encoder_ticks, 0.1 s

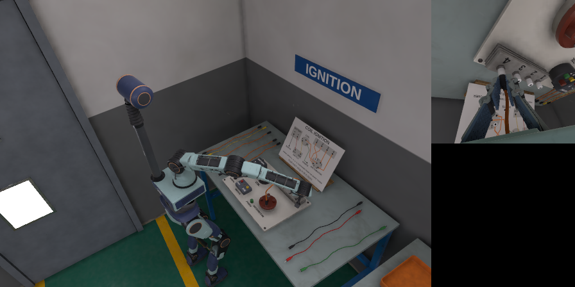R joints 68 71 24 47 14 71 -105, 503 -466 112, 43 40 -81, -66 75 2, 14. Torso joints 397. Base. Camera -427 -1193 1518, 39 66 -65, 79 -60 -14
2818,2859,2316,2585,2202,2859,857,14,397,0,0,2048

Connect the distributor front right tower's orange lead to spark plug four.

2817,2856,2314,2588,2199,2858,860,27,397,0,0,2048
